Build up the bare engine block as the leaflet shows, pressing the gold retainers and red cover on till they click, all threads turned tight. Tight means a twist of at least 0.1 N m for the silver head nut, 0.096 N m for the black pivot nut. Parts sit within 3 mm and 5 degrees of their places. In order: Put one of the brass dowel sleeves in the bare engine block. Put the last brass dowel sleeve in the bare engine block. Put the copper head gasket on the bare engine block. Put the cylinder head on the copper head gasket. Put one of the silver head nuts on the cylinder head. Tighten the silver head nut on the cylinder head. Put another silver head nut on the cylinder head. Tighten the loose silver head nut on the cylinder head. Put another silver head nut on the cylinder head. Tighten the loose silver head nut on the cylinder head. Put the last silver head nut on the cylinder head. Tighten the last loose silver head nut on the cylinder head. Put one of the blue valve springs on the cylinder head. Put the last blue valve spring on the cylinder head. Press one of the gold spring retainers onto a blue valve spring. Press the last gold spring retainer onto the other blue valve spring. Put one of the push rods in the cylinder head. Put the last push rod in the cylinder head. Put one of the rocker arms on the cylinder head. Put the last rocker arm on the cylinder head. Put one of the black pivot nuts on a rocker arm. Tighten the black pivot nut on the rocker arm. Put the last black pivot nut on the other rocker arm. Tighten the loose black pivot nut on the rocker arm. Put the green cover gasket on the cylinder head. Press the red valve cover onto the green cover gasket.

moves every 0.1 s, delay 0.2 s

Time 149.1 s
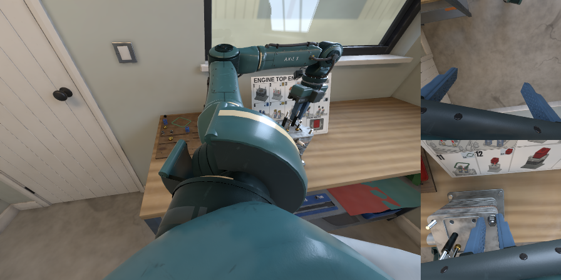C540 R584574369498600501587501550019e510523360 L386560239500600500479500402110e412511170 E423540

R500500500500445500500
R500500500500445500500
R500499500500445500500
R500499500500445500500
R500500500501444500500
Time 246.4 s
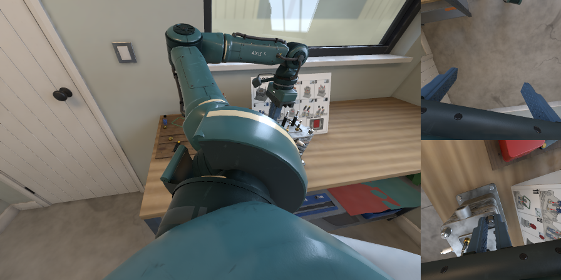C540 R559574364499600501512499599014e484514354 L386560239500600500479500402110e411511170 E423540

R497500501500551501500
R497501501500551501500e499506502
R497501501500550501500
R497501501500550501500
R497501501500551501500
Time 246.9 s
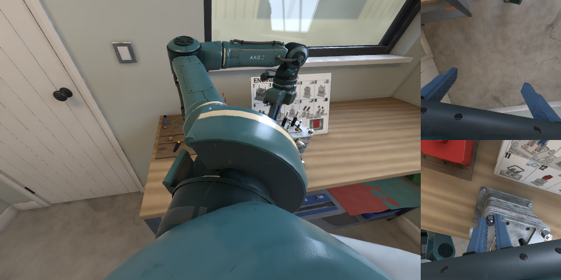C540 R559575364499600500588500547014e484520356 L386560240500600500479500402110e411511170 E423540

R497501501500550500500
R497501501500549500500
R497501501500540501500
R497501501500530501500
R497501501500521501500
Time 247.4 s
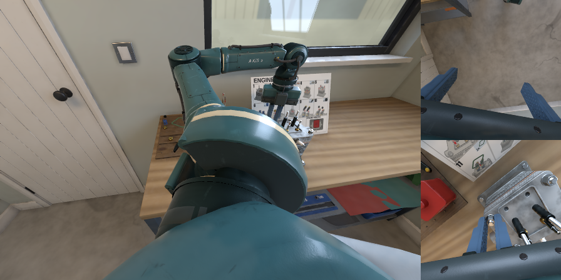C540 R559575364499600500591501459014e484525357 L386560239500600500479500402110e411511170 E423540

R497501501500515501500
R497501501501508501500
hold
hold
R497501501500506501500
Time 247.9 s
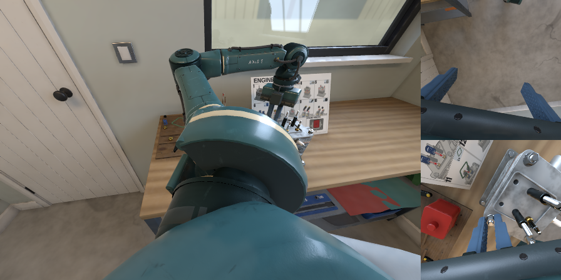C540 R559575364499600501579501438014e484526357 L386560239500600500479500402110e411511170 E423540

R497501501500514501500
R497501501500517501500e499497499
R497501501500517501500
R497501501500517501500
R497501501500516501500
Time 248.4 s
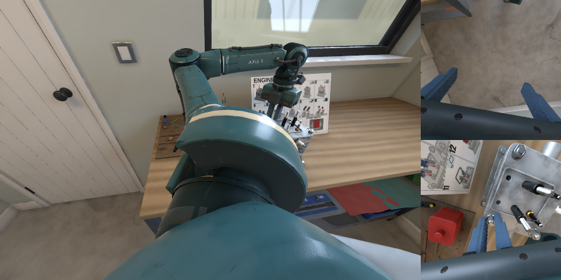C540 R559574364499600501559501419014e484525357 L386560239500600500479500402110e411511170 E423540

R497501501500510501500
hold
hold
R499500500500500500500
hold
hold
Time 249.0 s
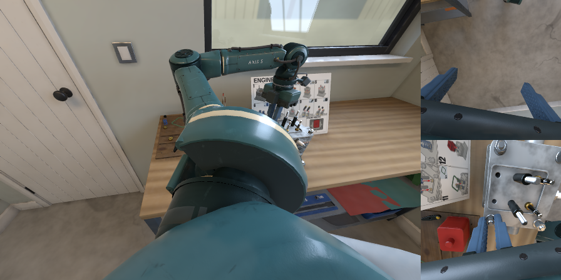C540 R559575364499600501548501412014e484526357 L386560239500600500479500402110e411511170 E423540

hold
R500500500500500500500
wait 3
R500500500500500500510
R500500500500500500506
R500500500500499500500
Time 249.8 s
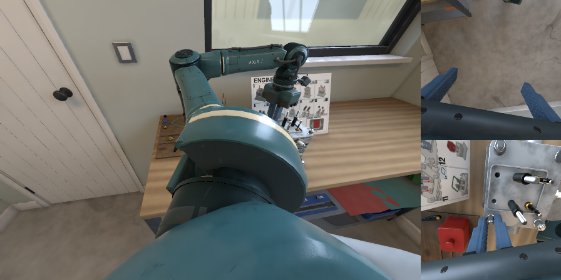C540 R559574364500600501547501412023e484526357 L386560239500600500479500402110e412511170 E423540

R499500500500484501500
R498500501500462501500
R498500501500449500500
R499500500500445500500
R500500500500445500500
